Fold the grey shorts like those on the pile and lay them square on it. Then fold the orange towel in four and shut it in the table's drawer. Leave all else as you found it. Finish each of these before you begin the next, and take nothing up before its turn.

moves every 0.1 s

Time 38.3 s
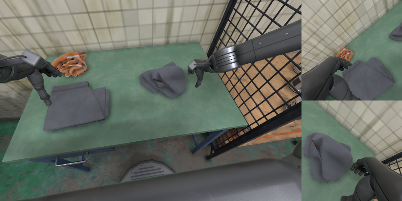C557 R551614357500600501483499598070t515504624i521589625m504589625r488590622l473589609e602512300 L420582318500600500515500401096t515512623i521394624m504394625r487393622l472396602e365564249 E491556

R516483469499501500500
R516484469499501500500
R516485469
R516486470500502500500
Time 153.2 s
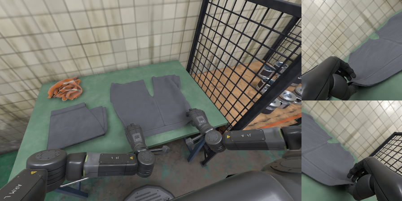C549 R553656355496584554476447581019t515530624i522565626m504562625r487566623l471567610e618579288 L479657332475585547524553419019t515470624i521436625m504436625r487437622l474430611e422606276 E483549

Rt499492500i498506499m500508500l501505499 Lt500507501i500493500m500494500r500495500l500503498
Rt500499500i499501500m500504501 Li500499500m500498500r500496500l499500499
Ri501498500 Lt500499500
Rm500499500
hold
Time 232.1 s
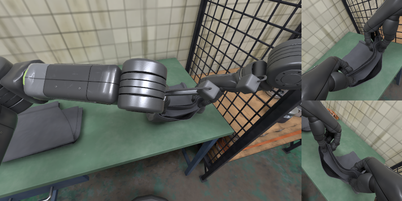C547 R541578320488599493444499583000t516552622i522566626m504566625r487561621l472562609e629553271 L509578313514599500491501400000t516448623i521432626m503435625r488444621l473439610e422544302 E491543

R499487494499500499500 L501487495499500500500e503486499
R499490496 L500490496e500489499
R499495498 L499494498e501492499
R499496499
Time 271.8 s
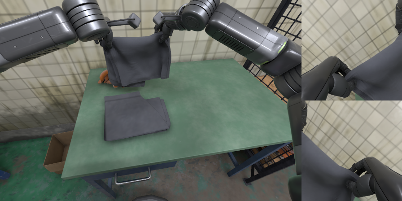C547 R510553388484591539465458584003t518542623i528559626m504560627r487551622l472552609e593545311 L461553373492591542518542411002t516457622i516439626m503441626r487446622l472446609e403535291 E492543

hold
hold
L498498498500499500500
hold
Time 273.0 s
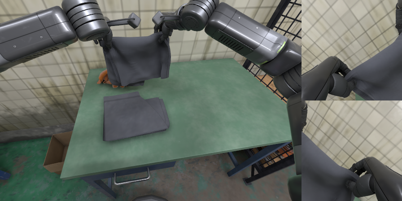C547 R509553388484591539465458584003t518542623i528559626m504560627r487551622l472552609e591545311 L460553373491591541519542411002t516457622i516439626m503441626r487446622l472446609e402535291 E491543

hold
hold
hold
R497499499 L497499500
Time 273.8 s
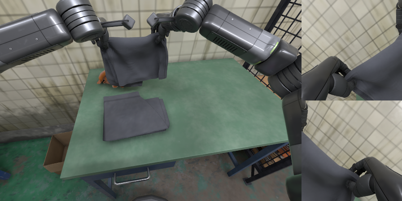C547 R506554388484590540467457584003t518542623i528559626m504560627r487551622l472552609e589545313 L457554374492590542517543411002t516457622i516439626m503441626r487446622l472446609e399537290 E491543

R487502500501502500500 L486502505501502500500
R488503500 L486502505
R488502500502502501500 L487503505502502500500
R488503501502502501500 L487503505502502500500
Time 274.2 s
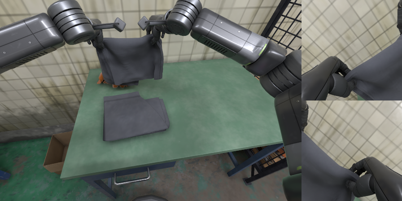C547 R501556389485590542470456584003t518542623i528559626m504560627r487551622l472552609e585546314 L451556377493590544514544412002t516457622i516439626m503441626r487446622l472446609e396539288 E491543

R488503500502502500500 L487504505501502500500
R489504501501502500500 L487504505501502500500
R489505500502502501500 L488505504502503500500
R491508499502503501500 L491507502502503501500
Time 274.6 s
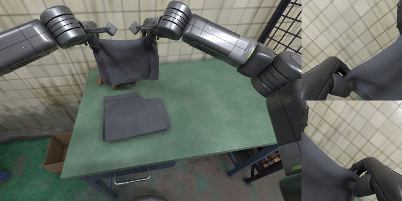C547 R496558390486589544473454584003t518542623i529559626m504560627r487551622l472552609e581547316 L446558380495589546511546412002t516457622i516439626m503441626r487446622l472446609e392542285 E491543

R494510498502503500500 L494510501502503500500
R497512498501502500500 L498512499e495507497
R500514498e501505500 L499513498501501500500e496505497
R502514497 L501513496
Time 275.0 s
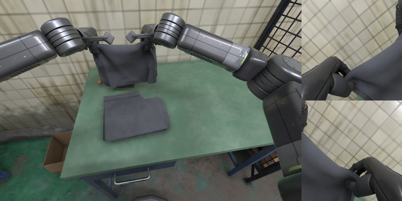C547 R495563390487588545475453585003t518542623i529559626m504560627r487551622l472552609e580550317 L445563380495588547509547412002t516457622i516439626m503441626r487446622l472446609e390544284 E491543

R502512496 L502512495
R502513494 L502513494
R502512492501500500500 L502512493501500500500
R503510490 L502511490
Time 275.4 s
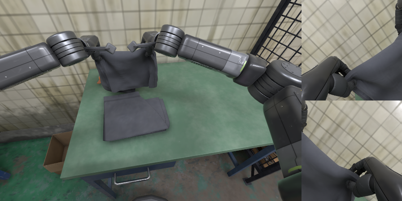C547 R496569388486588546475452584003t518542623i529559626m504560627r487551622l472552609e581553316 L446570378495588547508548412002t516457622i516439626m503441626r487446622l472446609e389547283 E491543

R503509488501500500500 L502509488501500500500
R503507487502500501500 L503506487502500500500
R503506486 L504506486
R504506486 L504506486
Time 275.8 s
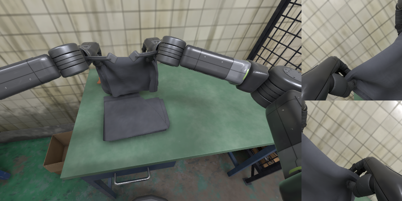C547 R497573383486587547475451583003t518542623i529559626m504560627r487551622l472552609e584556315 L447573373495587549508549413002t516457622i516439626m503441626r487446622l472446609e387550281 E491543

R504507487501500500500 L503506487501499500500
R503507487 L503507487
R503508487501500500500 L503508487501500500500e496503496
R503508487501500500500 L503508487e496503496
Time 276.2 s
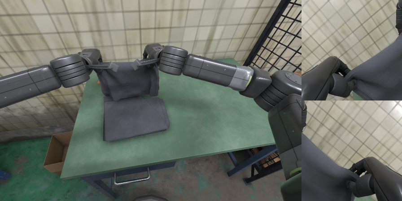C547 R498577378486586548475450583003t518542623i529559626m504560627r487551622l472552609e587558313 L448577368495586550509550414002t516457622i516439626m503441626r487446622l472446609e385552280 E491543

R503508487 L503508487501500500500e497504497
R503508487501500500500 L503509487501500500500e497506497
R504509488 L503508488501500500500
R504509488501500500500e507503496 L503508488501500500500
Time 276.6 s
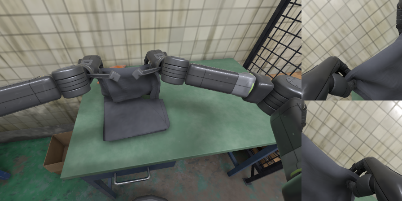C547 R499580374486586549476449582003t518542623i529559626m504560627r487551622l472552609e589561312 L449580364495586551509551415002t516457622i516439626m503441626r487446622l472446609e384554279 E491543

R503508488 L503508488501500500500
R503508487 L503508487
R503509488501500500500 L503509487
R503509488 L503509488501500500500
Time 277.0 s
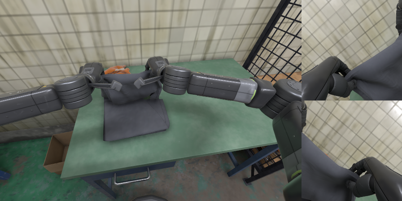C547 R500584370485585550476448582003t518542623i529559626m504560627r487551622l472552609e592563311 L450584360495585552508552415002t516457622i516439626m503441626r487446622l472446609e383557278 E491543

R503508488 L502508489
R502506490 L502506490
R502504493 L502504493
R501502496
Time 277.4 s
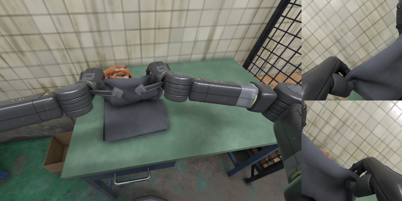C547 R501587366485585550476447582003t518542623i529559626m504560627r487551622l472552609e593565310 L451588356495585552508553415002t516457622i516439626m503441626r487446622l472446609e383559277 E491543

L501500498
R500499499501500501500
hold
hold
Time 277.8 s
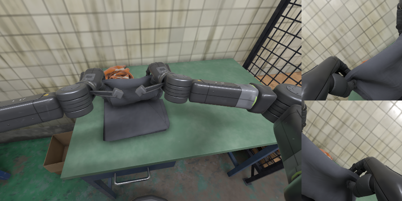C547 R501588366485585551476447581003t518542623i529559626m504560627r487551622l472552609e593566310 L451588356495585552508553415002t516457622i516439626m503441626r487446622l472446609e383559277 E491543

hold
hold
hold
R501499499
hold
R501499499
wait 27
R501500497 L500500497501500500500
R501502495 L501502495
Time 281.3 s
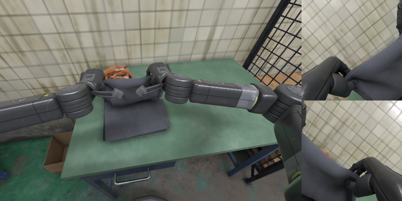C547 R501588365485585551476447581003t518542623i529559626m504560627r487551622l472552609e594566309 L451588355495585553508553416002t516457622i516439626m503441626r487446622l472446609e383559277 E491543

R502505492 L502506491501500500500
R502507490501500500500 L502507489501500500500
R503508489 L502508488502500500500
R503508488502500500500 L503508489e500504499
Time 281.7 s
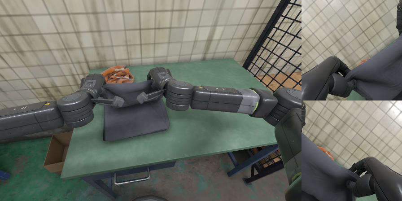C547 R502591362485584552476446581003t518542623i529559626m504560627r487551622l472552609e595568308 L452591352495584554508554416002t516457622i516439626m503441626r487446622l472446609e382562276 E491543

R503508489 L503509489e500503500
R502508489e504503498 L503508489501500500500
R503509489501500500500 L502508489502500501500
R503508489 L502508489
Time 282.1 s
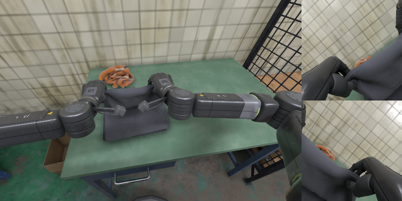C547 R503595357485583553476444580003t518542623i529559626m504560627r487551622l472552609e596570307 L453595348494583556508556418002t516457622i516439626m503441626r487446622l472446609e382563275 E491543

R503509488501500501500 L502508489501499500500
R502508489502499501500 L503508488501499500500
R502508489 L503508489502500500500
R503508489501500500500 L503509489502500500500
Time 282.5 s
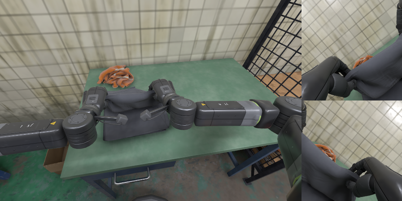C547 R504598354483582555476443578003t518542623i529559626m504560627r487551622l472552609e598573305 L454598344494582557508557419002t516457622i516439626m503441626r487446622l472446609e382567275 E491543

R503508489501500500500 L502509489502500500500
R503508489502500500500 L503509488
R503509489 L503508488502500500500
R503509488502500501500 L503508488
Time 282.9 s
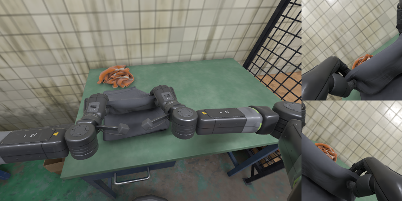C547 R505602349483581556476441577003t517542623i529559626m504560627r487551622l472552609e599576303 L455603339494580559508560420002t516457622i516439626m503441626r487446622l472446609e382570274 E491543

R503508488 L503508489502500500500
R503508488502500501500e502505496 L502509489e502505500
R502508489 L502509489502500500500
R503509489502500500500 L503508489502500500500
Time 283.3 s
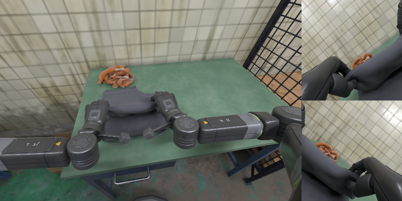C547 R506606345482579558477439576003t517542623i529559626m504560627r487551622l472552609e600578302 L456606335494579561508562422002t516457622i516439626m503441626r487446622l472446609e383573273 E491543

R503509489 L503508488502500500500
R503509488502500500500 L503508488502500500500
R503508489502500501500 L502509489502500501500
R503509488502500501500 L502509489502500501500
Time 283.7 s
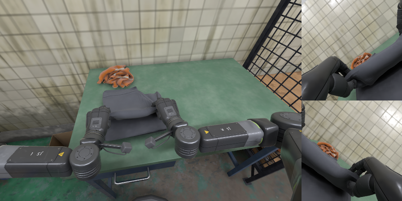C547 R507610341482578560477437574003t517542623i529559626m504560627r487551622l472552609e601582299 L457610331493577563507564423002t516457622i516439626m503441626r487446622l472446609e384577273 E491543

R503509488502500501500 L503508489502500500500
R503508488502500500500 L503508488502500500500
R503508489502500500500m501484493 L503508488502500500500
R503508489502500501500 L502509489502500500500e503507499
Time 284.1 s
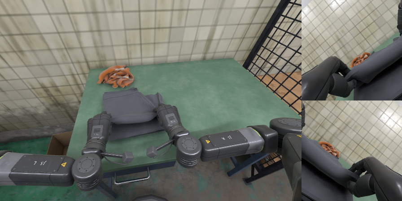C547 R508614337482576562478435573003t517542623i529559626m504560627r487551622l472552609e602585297 L458614327494576565507566425002t516457622i516439626m503441626r487446622l472446609e384581272 E491543

R502506491502500501500 L502507491502500500500
R501504493502500500500i491477490r501498500 L501504494502500500500
L501502496
hold
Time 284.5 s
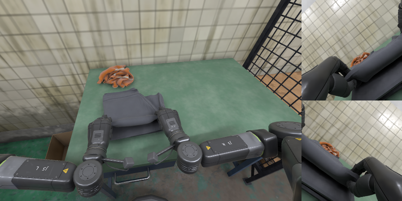C547 R509616335481575564478434571003t516543622i522561627m504559627r488551622l472552609e602588295 L458616325494574567507567426002t516457622i516439626m503441626r487446622l472446609e385583271 E491543

R501499499i497474489
Ri498473488e500497501
hold
hold
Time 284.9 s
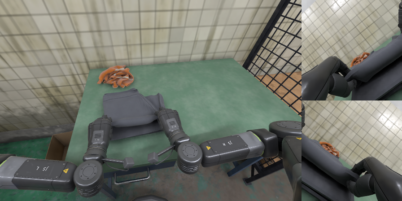C547 R509616335481575564478434571002t517542623i524561627m505559627r488550622l472552609e602587295 L458616325494574567507567426002t516457622i516439626m503441626r487446622l472446609e385583271 E491543

hold
hold
hold
L500499500
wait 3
R500499499 L501500498
R500500498 L501500497
R500501496501500501500 L501500496
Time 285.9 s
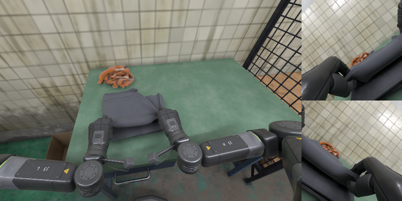C547 R509616335481575564478434571002t517542623i524561627m505559627r488550622l472552609e602587295 L458616325494574567507567426002t516457622i516439626m503441626r487446622l472446609e385583271 E491543

R500501495 L501500495500499500500
R500501494 L501500494
R500501495 L501500494
R500501495 L501500495
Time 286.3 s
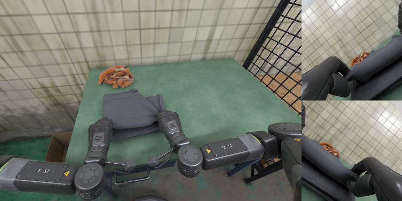C547 R509617333481574564479433571002t517542623i524561627m505559627r488550622l472552609e602588295 L459617323493574567508567426002t516457622i516439626m503441626r487446622l472446609e386585271 E491543

L501500496
hold
hold
hold
Rt502528485i496477490m500487494r500501500l500501500 L500500499t503474486i504522491m502511494r500501500l500498500
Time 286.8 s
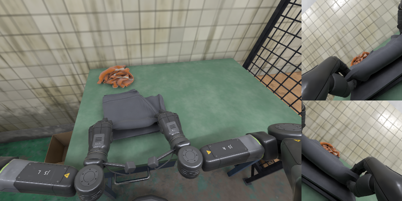C547 R509617332481574564478433571002t517542623i524561627m505559627r488550622l472552609e602589294 L459617322493574567508567426002t516457622i516439626m503441626r487446622l472446609e386585271 E491543

Rt500511494i497489495m500496496r499508500l499508501 Lt501490495i504512495m501502497r500494500l499492501
Rt499490501i499503498m500507498r500515500l500516501 Lt499511502i504498499m501493499r500489500l499489501
Rt499482502i501508499m500510499r500519501l500514500 Lt498518503i503492500m500490500r500484500l500486500
R501499499t499481502i500510499m500510499r500512499 Lt498520503i503491500m501490500r501488499
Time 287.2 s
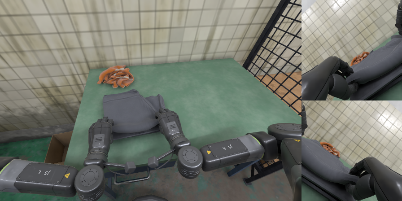C547 R509617332481574564478433571020t516531624i521566625m504566625r487567623l472567610e602589294 L459617322493574567508567426020t516469624i520434625m504433625r487433622l472433610e386585271 E491543

Rt499485501m500506500r500506499l501507499 Lt498516501i502492500m500494500r500494499l501493499
Rt500495500i500502500m500502500 Lt499505500i501498500m500499500
Rt500501500 Lt500501500l500498500
Rm500499500l500501500 Li499501500
Lt500499500
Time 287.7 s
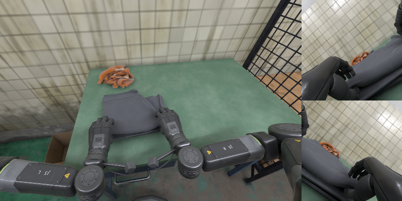C547 R509617332481574564478433571031t515524624i521570625m504570625r487570622l472572609e602589294 L459617322493574567508567426031t515477624i521431625m504430626r487430621l472428609e386585271 E491543

hold
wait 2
R500498496 L500498497t500499500
R501497493499501500500 L501497494499500500500
R502497492498501500500 L502496492499501500500
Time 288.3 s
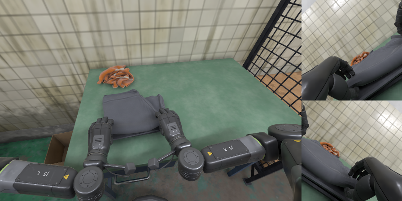C547 R510616331481575564479433572030t515524624i521570625m504569625r487570622l472572609e602589294 L459617321493575566508566426030t515476624i521431625m504431626r487430621l472428609e386586271 E491543

R502497493 L502496492499501500500
R501498495
L500499498
hold
hold
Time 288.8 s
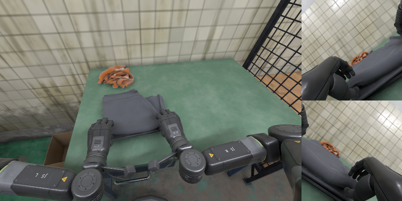C547 R510616329481575563479434572030t515524624i521570625m504569625r487570622l472572609e602589294 L460616319494575566507566425030t515476624i521431625m504431626r487430621l472428609e386586271 E491543

hold
hold
hold
R499500500
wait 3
B496500500
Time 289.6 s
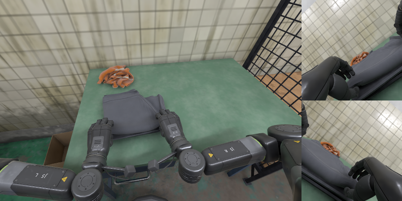C547 R510616329481575563479434572030t515524624i521570625m504569625r487570622l472572609e602590294 L460616319493575566507566425030t515476624i521431625m504431626r487430621l472428609e386586271 E491543

B485500500
B473500500
B468500500
R501497495 B476500500
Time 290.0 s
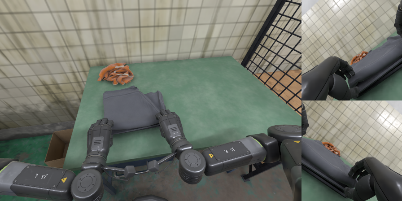C547 R510616328481575563479434572030t515524624i521570625m504569625r487570622l472572609e602590293 L460616318493575566507566425030t515476624i521431625m504430626r487430621l472428609e386586270 E491543

hold
hold
hold
R499500502 L500500502 B499500500
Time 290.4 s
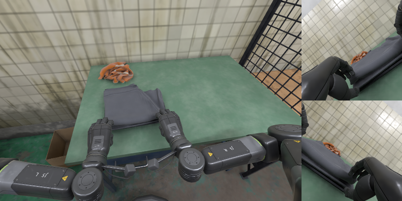C547 R510616330481575563479434572030t515524624i521570625m504569625r487570622l472572609e602589295 L460616320493575566507566425030t515476624i521431625m504431626r487430621l472428609e386586272 E491543

R500494495e502507490 L501494495e499509489
R501487493e505511478 L501487494e498516474
R501480496501500500500e505509469 L500480496501500500500e498515463
R500476501e503504468 L500476501e501509463
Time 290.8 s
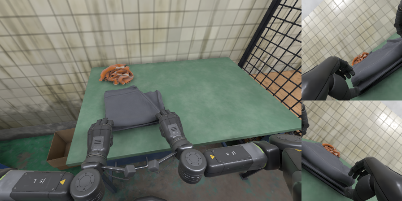C546 R510616330481575563479434572030t515524624i521570625m504569625r487570622l472572609e603596289 L460615320493575566507566425030t515476624i521431625m504431626r487430621l472428609e385594265 E491543

R499472502e500501470 L500472501e504505466
R500474501e499497475 L499475501e505499472
R500475500e498494479 L500476500e506496476
R500478500e497492481 L500478500e506494479
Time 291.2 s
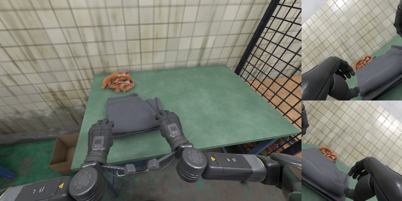C544 R509615334481575563479434572030t515524624i521570625m504569625r487570622l472572609e602605281 L459615324493575566507566425030t515476624i521431625m504431626r487430621l472428609e387604256 E491543

R499479500e497491482 L500478500e507493480
R500480500e497490482 L500479500e507491481
R500478500e495492480 L500478500e509493480
R500479500e494493479 L500479500e510494479
